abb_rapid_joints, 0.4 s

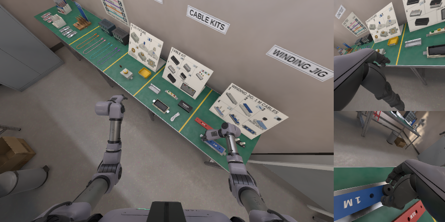R joints 3 19 72 56 -86 -109, 339 -327 48, 1 -1 -100, -12 99 -1, 35, tips 15 22 124, 23 72 125, 5 72 125, -11 40 66, -27 38 59. L joints 10 8 97 7 -69 1, 537 315 236, 0 0 -100, -100 0 0, 96, tips 15 12 123, 26 -105 124, 5 -106 125, -16 -106 122, -40 -102 103. Torso joints 680. Base. Camera 216 1 968, 36 1 -93, 2 -100 0
T_ROB_R: MoveAbsJ [3.1,19.4,72.2,55.7,-86.1,-108.9], vmax, fine, tool0;
T_ROB_R: g_MoveTo 35.4;
T_ROB_R: Set_thumb [15.2,21.6,124.3];
T_ROB_R: Set_index [22.7,72.1,125.4];
T_ROB_R: Set_middle [5.0,71.8,125.0];
T_ROB_R: Set_ring [-11.3,39.8,66.2];
T_ROB_R: Set_little [-27.0,37.5,59.3];
T_ROB_L: MoveAbsJ [9.6,7.6,96.9,7.1,-69.4,1.0], vmax, fine, tool0;
T_ROB_L: g_MoveTo 96.0;
T_ROB_L: Set_thumb [15.0,12.0,123.1];
T_ROB_L: Set_index [25.9,-105.4,124.4];
T_ROB_L: Set_middle [5.0,-106.2,125.3];
T_ROB_L: Set_ring [-16.1,-106.3,121.7];
T_ROB_L: Set_little [-39.7,-102.0,103.2];
Set_torso [680.4];
Set_base [0.0,0.0,0.0];

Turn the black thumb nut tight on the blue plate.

T_ROB_R: MoveAbsJ [13.1,13.3,60.2,38.5,-101.7,-137.6], vmax, fine, tool0;
T_ROB_R: Set_thumb [15.3,21.7,124.3];
T_ROB_R: Set_index [22.8,71.9,125.4];
T_ROB_R: Set_middle [5.0,71.3,125.1];
T_ROB_R: Set_ring [-11.5,40.6,65.7];
T_ROB_R: Set_little [-27.1,37.5,59.4];
T_ROB_L: MoveAbsJ [9.6,7.6,97.0,7.2,-69.5,1.0], vmax, fine, tool0;
Set_base [0.0,-0.2,0.0];
